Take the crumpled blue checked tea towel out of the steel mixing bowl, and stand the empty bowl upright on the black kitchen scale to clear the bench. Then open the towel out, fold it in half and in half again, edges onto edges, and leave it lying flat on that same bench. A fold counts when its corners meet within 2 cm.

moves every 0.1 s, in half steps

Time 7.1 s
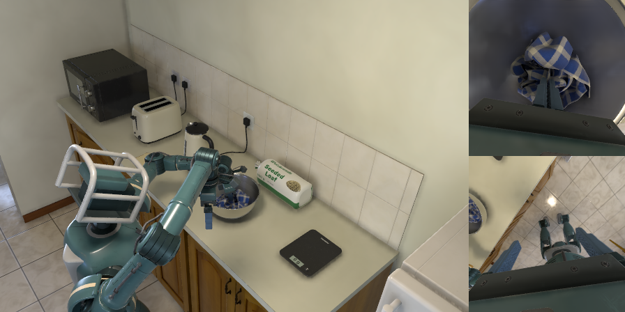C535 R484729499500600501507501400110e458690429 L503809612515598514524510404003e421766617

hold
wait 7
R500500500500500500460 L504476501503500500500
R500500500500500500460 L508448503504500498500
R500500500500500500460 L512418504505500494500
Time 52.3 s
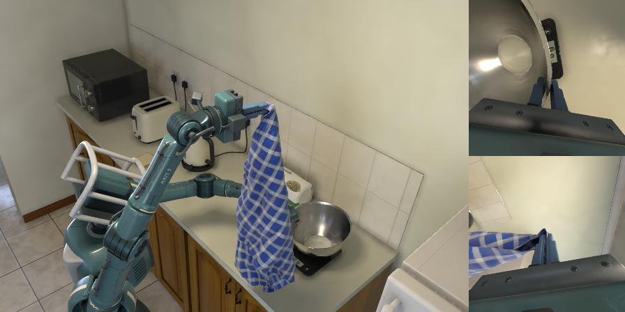C535 R521619475583504555503400502002e441680424 L560799545530595507408531477015e477760573

L499500502501500498500
L496504503502500505500
L494510504503500512500
L492512503502500514500
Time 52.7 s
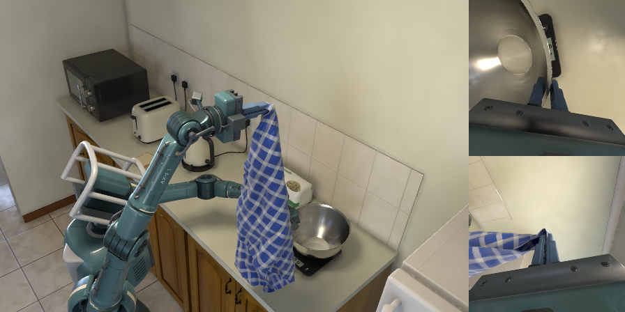C535 R521619475583504555503400502002e441680424 L559801546523597508405524478015e478760571

L493510501501500512500
L497504501
hold
hold
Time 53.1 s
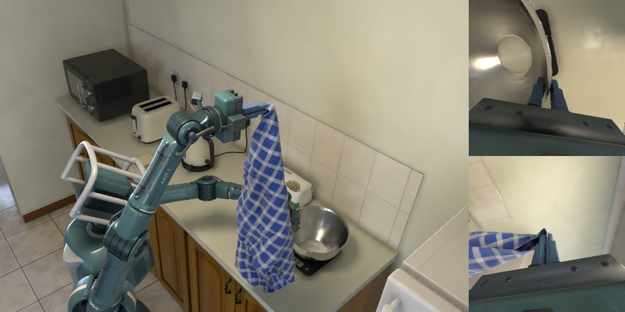C535 R521619475583504555503400502002e441680424 L558803546518598508404519478015e479760569

hold
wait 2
L502498501
hold
hold
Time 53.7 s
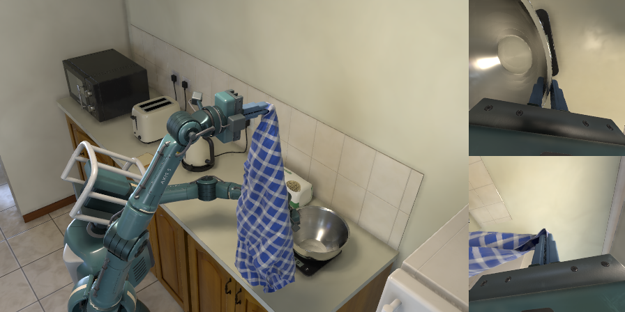C535 R521619475583504555503400502002e441680424 L559803546518598508404520478015e479760569

L500500500502500501530
hold
L500502500500500500500
L502502501
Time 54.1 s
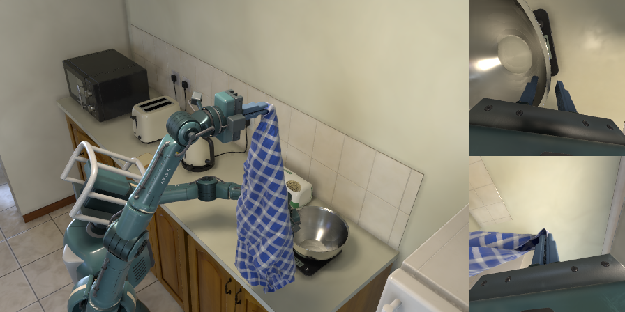C535 R521619475583504555503400502002e441680424 L559803546518598508404519478040e479760568

hold
hold
hold
hold
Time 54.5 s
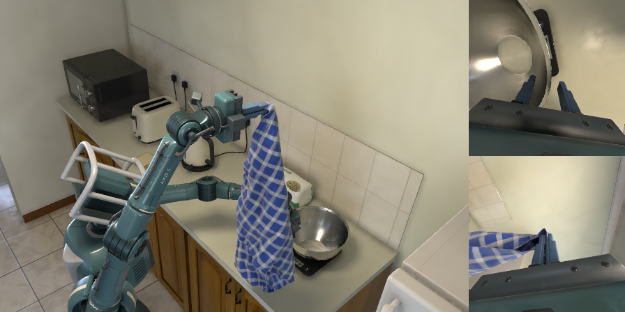C535 R521619475583504555503400502002e441680424 L559803546518598508404519478045e479760568

hold
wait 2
L496482498
L493458497e499476506
L483432494495500497500e493468523
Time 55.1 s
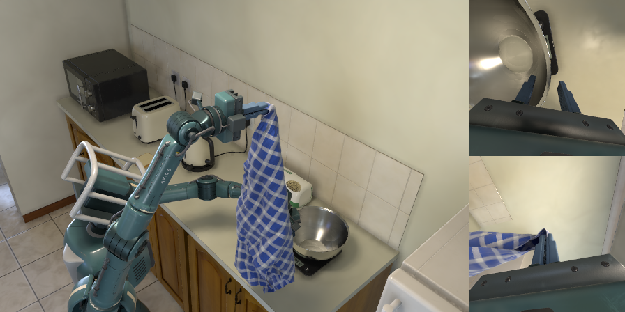C535 R521619475583504555503400502002e441680424 L558799546518598508404519478045e479758568

L471416491489498495500
L454418489473496487500
L440432487455496478500
L427444490443496471500
